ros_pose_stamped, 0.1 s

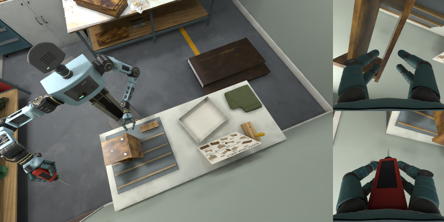R 463 -440 511, 74 -6 -67, 8 100 0, 35, tips 19 -27 129, 19 24 130, -19 25 130, -19 -24 130. L 451 45 216, 89 -45 -8, 41 85 -32, 38, tips 19 27 131, 19 -27 131, -19 -27 131, -19 27 131. Base. Camera 876 147 1335, -27 20 -94, 67 74 -4
right_pose: {position: {x: 0.4626, y: -0.4398, z: 0.5107}, orientation: {x: 0.039, y: 0.913, z: -0.017, w: 0.407}}
right_gripper: {position: 0.0349}
right_thumb: {thumb_x: 0.0187, thumb_y: -0.0268, thumb_z: 0.1288}
right_index: {index_x: 0.0186, index_y: 0.0243, index_z: 0.1295}
right_middle: {middle_x: -0.0186, middle_y: 0.0248, middle_z: 0.1300}
right_ring: {ring_x: -0.0186, ring_y: -0.0240, ring_z: 0.1297}
left_pose: {position: {x: 0.4514, y: 0.0455, z: 0.2155}, orientation: {x: 0.053, y: 0.732, z: -0.265, w: 0.626}}
left_gripper: {position: 0.0381}
left_thumb: {thumb_x: 0.0187, thumb_y: 0.0271, thumb_z: 0.1312}
left_index: {index_x: 0.0186, index_y: -0.0272, index_z: 0.1312}
left_middle: {middle_x: -0.0186, middle_y: -0.0272, middle_z: 0.1312}
left_ring: {ring_x: -0.0186, ring_y: 0.0267, ring_z: 0.1314}
base: {forward: 0.0000, left: 0.0000, turn_left: 0.000}

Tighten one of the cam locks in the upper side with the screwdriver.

right_pose: {position: {x: 0.4621, y: -0.4393, z: 0.5116}, orientation: {x: 0.039, y: 0.913, z: -0.017, w: 0.407}}
right_gripper: {position: 0.0199}
right_thumb: {thumb_x: 0.0185, thumb_y: 0.0042, thumb_z: 0.1149}
right_index: {index_x: 0.0176, index_y: -0.0208, index_z: 0.1014}
right_middle: {middle_x: -0.0196, middle_y: -0.0192, middle_z: 0.1030}
right_ring: {ring_x: -0.0176, ring_y: 0.0199, ring_z: 0.1017}
left_pose: {position: {x: 0.4584, y: 0.0441, z: 0.2041}, orientation: {x: 0.141, y: 0.700, z: -0.151, w: 0.684}}
left_gripper: {position: 0.0385}
left_thumb: {thumb_x: 0.0187, thumb_y: 0.0276, thumb_z: 0.1311}
left_index: {index_x: 0.0186, index_y: -0.0273, index_z: 0.1311}
left_ring: {ring_x: -0.0186, ring_y: 0.0268, ring_z: 0.1313}
